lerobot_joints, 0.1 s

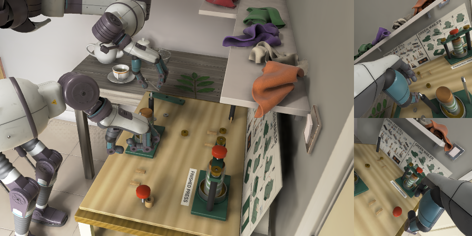R joints 104 70 -77 119 69 -60 32, 686 -277 230, 2 1 -100, 93 37 2, 29, tips 24 24 134, 25 92 135, 8 54 93. L joints 103 46 -79 136 35 -102 92, 622 103 237, 20 3 -98, -96 -20 -21, 33, tips 22 -32 153, 34 -85 154, 9 -85 154. Torso joints 451. Base. Camera 936 -907 841, -16 80 -58, 97 24 6
{"right_j1.pos": 104.5, "right_j2.pos": 69.8, "right_j3.pos": -77.0, "right_j4.pos": 119.0, "right_j5.pos": 68.8, "right_j6.pos": -60.0, "right_j7.pos": 31.6, "right_grip.pos": 24, "right_thumb_x.pos": 24.5, "right_thumb_y.pos": 24.1, "right_thumb_z.pos": 133.8, "right_index_x.pos": 24.8, "right_index_y.pos": 92.1, "right_index_z.pos": 134.8, "right_middle_x.pos": 8.4, "right_middle_y.pos": 54.2, "right_middle_z.pos": 92.9, "left_j1.pos": 102.7, "left_j2.pos": 46.2, "left_j3.pos": -79.4, "left_j4.pos": 136.3, "left_j5.pos": 34.9, "left_j6.pos": -102.2, "left_j7.pos": 92.0, "left_grip.pos": 28, "left_thumb_x.pos": 21.5, "left_thumb_y.pos": -31.6, "left_thumb_z.pos": 152.8, "left_index_x.pos": 33.7, "left_index_y.pos": -84.6, "left_index_z.pos": 154.4, "left_middle_x.pos": 8.9, "left_middle_y.pos": -85.1, "left_middle_z.pos": 154.2, "t1.pos": 451.3, "forward.pos": 0.0, "left.pos": 0.0, "turn_left.pos": 0.0}

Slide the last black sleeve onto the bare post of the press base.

{"right_j1.pos": 104.5, "right_j2.pos": 69.7, "right_j3.pos": -76.9, "right_j4.pos": 119.0, "right_j5.pos": 68.7, "right_j6.pos": -60.1, "right_j7.pos": 31.6, "right_grip.pos": 24, "right_thumb_x.pos": 24.4, "right_thumb_y.pos": 24.2, "right_thumb_z.pos": 133.9, "right_index_x.pos": 24.8, "right_index_y.pos": 92.1, "right_index_z.pos": 134.7, "right_middle_x.pos": 8.4, "right_middle_y.pos": 54.2, "right_middle_z.pos": 93.0, "left_j1.pos": 102.8, "left_j2.pos": 48.0, "left_j3.pos": -78.6, "left_j4.pos": 133.5, "left_j5.pos": 34.7, "left_j6.pos": -98.9, "left_j7.pos": 88.7, "left_grip.pos": 28, "left_thumb_x.pos": 21.7, "left_thumb_y.pos": -31.1, "left_thumb_z.pos": 152.8, "left_index_x.pos": 33.7, "left_index_y.pos": -84.7, "left_index_z.pos": 154.4, "left_middle_x.pos": 8.8, "left_middle_y.pos": -85.4, "left_middle_z.pos": 154.7, "t1.pos": 451.1, "forward.pos": -0.1, "left.pos": 0.1, "turn_left.pos": 0.0}
